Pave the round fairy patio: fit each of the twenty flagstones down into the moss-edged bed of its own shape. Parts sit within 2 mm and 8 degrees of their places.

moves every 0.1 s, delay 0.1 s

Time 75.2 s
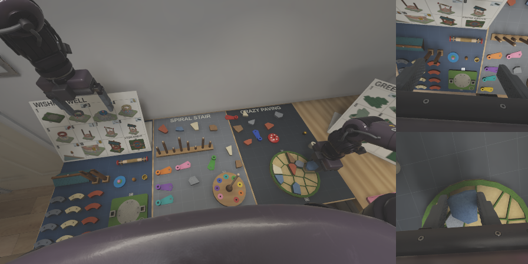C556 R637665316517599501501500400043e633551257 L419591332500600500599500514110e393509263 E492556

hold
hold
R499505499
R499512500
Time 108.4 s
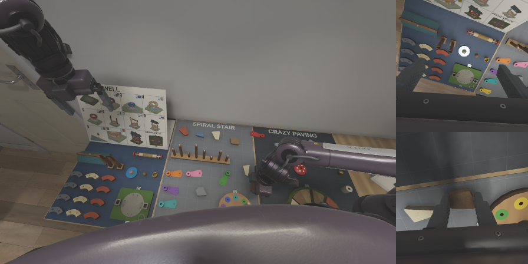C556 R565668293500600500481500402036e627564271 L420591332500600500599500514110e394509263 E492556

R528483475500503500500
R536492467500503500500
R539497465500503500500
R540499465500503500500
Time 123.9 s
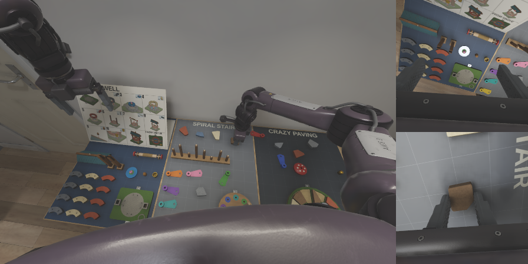C556 R553672352500600500520500598036e599573303 L420591332500600500599500514110e394509263 E492556

R507476490501508500500
R515478479500516500500
R523485468499525500500
R528493460499533500500
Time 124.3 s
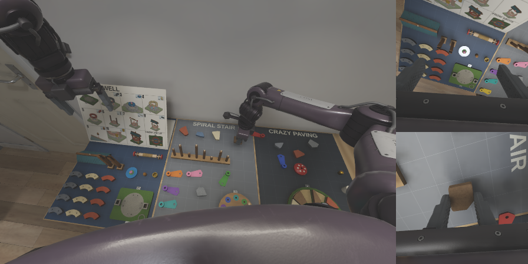C556 R556663348500600501533499595036e606570298 L420591332500600500599500514110e394509262 E492556

R530498458500538500500
R530499457500542500500
R529499458500544500500
R529500458500544500500
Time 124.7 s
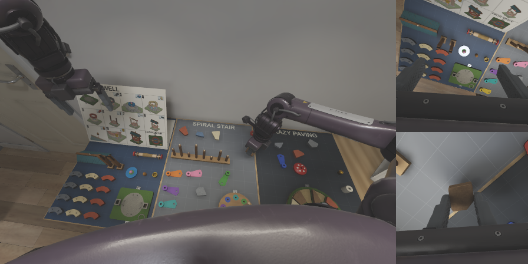C556 R569661330500600500579500562036e620567284 L420591332500600500599500514110e393509263 E492556

R529500458500543500500
R529499457500543500500
R529499457500544501500
R529500457500543501500
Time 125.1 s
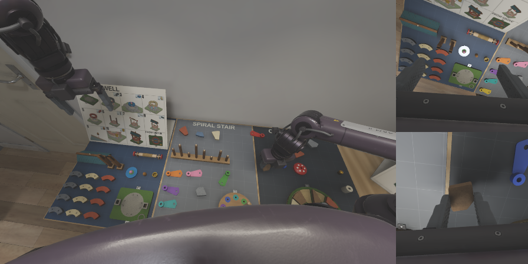C556 R582662312501600500600499499036e630558267 L420591332500600500599500514110e394509263 E492556

R529500457500543500500
R529499458500543500500
R529499458500543500500
R529499457500543500500e498471468
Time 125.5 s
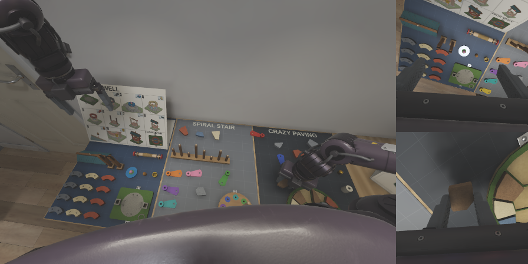C556 R595662293500600500578500437036e634543251 L420591332500600500599500514110e394509263 E492556

R529499457500543500500
R529500458500543500500
R529500457499543500500
R528500459500542500500
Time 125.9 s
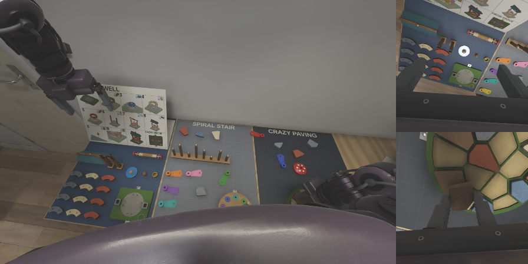C556 R608662275500600500522500402036e632530238 L420591333500600500599500514110e394509264 E492556

R524502465500537500500e494489482
R519505472500531500500e496496487
R511506482500521500500e499501495
R505505490499511500500
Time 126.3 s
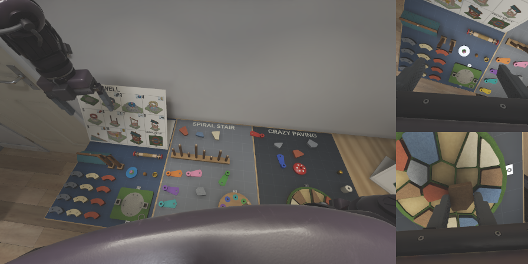C556 R619663260500600500465500406036e629524230 L420591333500600500599500514110e394509264 E492556

R502503496500505500500
hold
hold
hold
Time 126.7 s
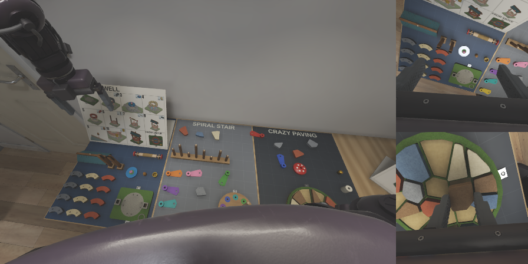C556 R621665257500600500455500411036e629525230 L419591333500600500599500514110e394509264 E492556

R499504499
R499509499
R499509500
R500507500500500499510
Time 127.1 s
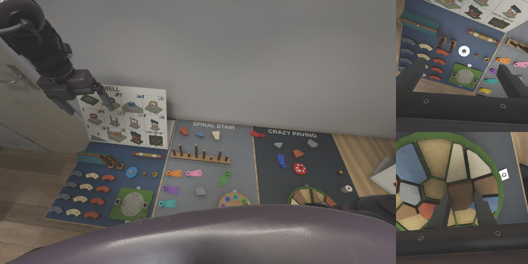C556 R621668257500600500455500411036e630527232 L420591333500600500599500514110e394509264 E492556

R500503499500500499507
R499500499500500500500
hold
hold
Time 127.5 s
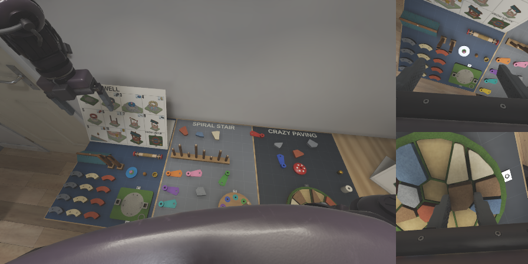C556 R621669257500600500455500411039e630529233 L420591333500600500599500514110e394509264 E492556

hold
hold
hold
R500490499
R498482501500500500522
